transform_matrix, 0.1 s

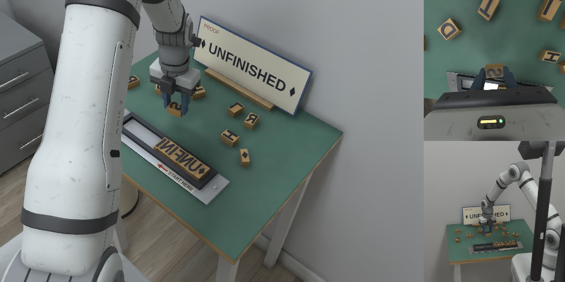R 527 293 66, 1 0 -100, 28 -96 0, 39. Camera 36 -217 745, 52 41 -75, 66 -75 5
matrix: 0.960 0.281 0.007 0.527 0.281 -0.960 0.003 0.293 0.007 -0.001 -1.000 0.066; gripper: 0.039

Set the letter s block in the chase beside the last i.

matrix: 0.801 0.599 0.000 0.503 0.599 -0.801 -0.002 0.291 -0.001 0.001 -1.000 0.066; gripper: 0.030
